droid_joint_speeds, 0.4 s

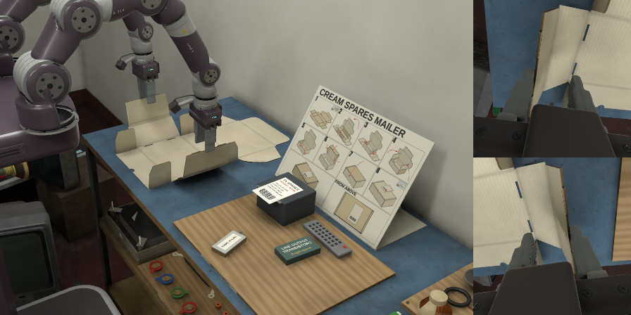R joints 0 36 33 83 9 28 -8, 478 -176 901, 1 7 -100, 1 -100 -7, 45. L joints 3 47 12 96 9 26 -11, 477 198 900, 0 -7 -100, 1 -100 7, 45. Torso joints 769. Base. Camera -222 -1404 1673, 48 72 -50, 84 -55 1

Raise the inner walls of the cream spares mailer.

[-0.59, 0.00, -0.11, -0.05, -0.04, 0.11, 0.64, 0.52, -0.59, -0.06, -0.05, -0.04, -0.03, 0.10, 0.63, 0.52, 0.000, 0.000, 0.000, 0.000]
